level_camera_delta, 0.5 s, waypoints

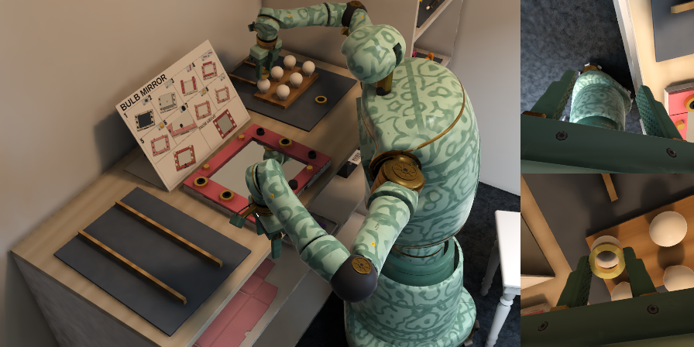R -48 1140 1740, -12 99 12, 68 0 73, 37. L -37 1099 945, -1 100 0, -43 -1 90, 72. Base. Camera 2029, -4 68 73, 100 5 0

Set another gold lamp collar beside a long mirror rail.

R498502296499459499463 L500500500 B500500500
